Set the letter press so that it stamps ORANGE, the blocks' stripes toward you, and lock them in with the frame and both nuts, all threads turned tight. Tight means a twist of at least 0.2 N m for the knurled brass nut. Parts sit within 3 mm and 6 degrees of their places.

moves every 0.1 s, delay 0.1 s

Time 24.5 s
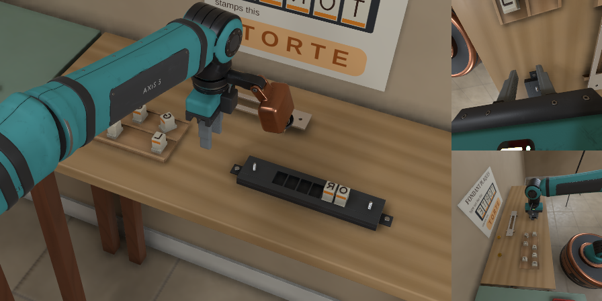C546 R493707461501600500540500592035

R421504529
R421505529
R424505528
R431505525
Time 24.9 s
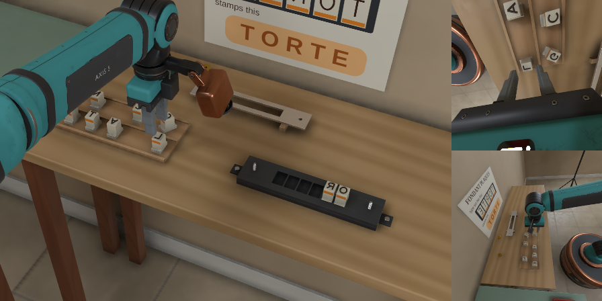C546 R467709471501600499539500592035

R442504521
R459503515
R475502509
hold
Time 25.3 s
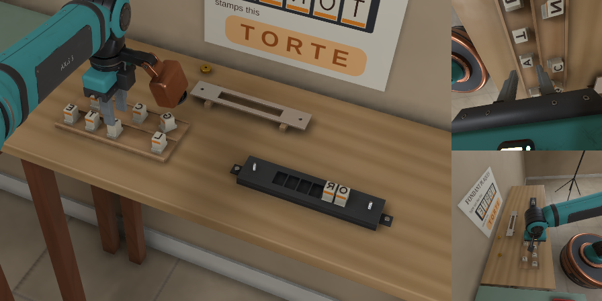C546 R449711478501600499539500592035

hold
hold
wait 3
R501499499
hold
